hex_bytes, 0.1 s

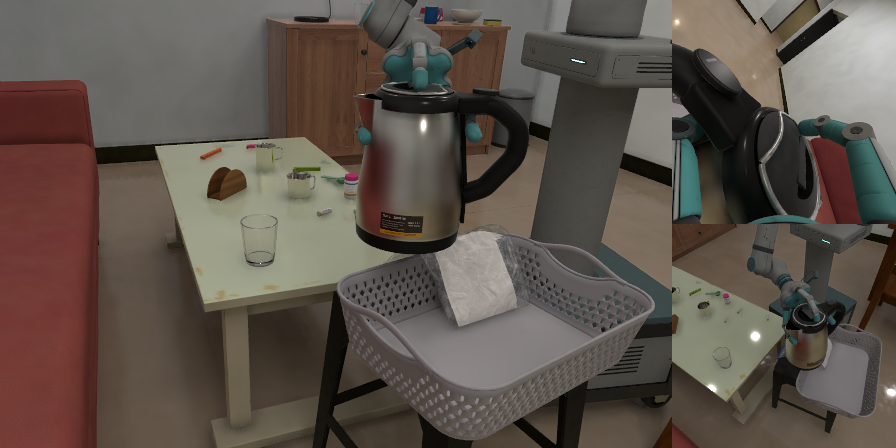R 126 155 805, -9 20 -98, -91 -42 -1, 124, tips 0 -92 179, 28 16 174, -79 45 179. Camera 988, 1 39 92, 100 -3 0

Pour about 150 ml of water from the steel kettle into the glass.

76B8D076F7767D682767F800800800800800800800800800
